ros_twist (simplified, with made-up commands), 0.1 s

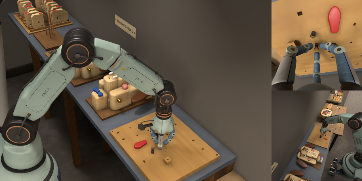R 468 -168 33, 0 0 -100, 57 82 0, 23, tips 0 -20 147, 17 10 147, -17 10 147. Base. Camera -16 -933 957, 35 73 -59, 91 -42 2

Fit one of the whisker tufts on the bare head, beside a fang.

twist: {linear: {x: 0.002, y: 0.001, z: -0.028}, angular: {x: 0.00, y: 0.00, z: 0.00}}
gripper: {position: 0.014}
thumb: {thumb_x: 0.000, thumb_y: 0.000, thumb_z: 0.000}
index: {index_x: 0.000, index_y: 0.000, index_z: 0.000}
middle: {middle_x: 0.000, middle_y: 0.000, middle_z: 0.000}
cmd_vel: {linear: {x: 0.000, y: 0.000}, angular: {z: 0.00}}
